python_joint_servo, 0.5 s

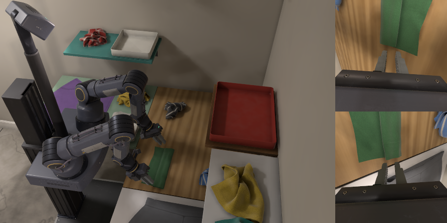R joints -17 66 0 127 -144 50 71, 420 -82 802, 57 -1 -82, 82 -5 57, 16. L joints -26 69 -37 129 -13 -45 -68, 435 186 800, 57 -5 -82, -82 5 -57, 19. Torso joints 568. Base. Camera 681 -927 2154, -13 70 -70, 99 16 -2
right.servo_j([-0.299, 1.152, -0.007, 2.209, -2.519, 0.864, 1.242])
right.gripper.move(0.016)
left.servo_j([-0.458, 1.198, -0.647, 2.252, -0.228, -0.791, -1.179])
left.gripper.move(0.019)
torso.move(0.568)
base.move(0.000, 0.000, 0.000)

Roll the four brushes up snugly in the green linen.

right.servo_j([-0.468, 1.081, -0.084, 2.096, -2.108, 0.464, 0.965])
right.gripper.move(0.009)
left.servo_j([-0.523, 1.076, -0.562, 2.178, -0.290, -0.346, -1.103])
left.gripper.move(0.013)
torso.move(0.569)
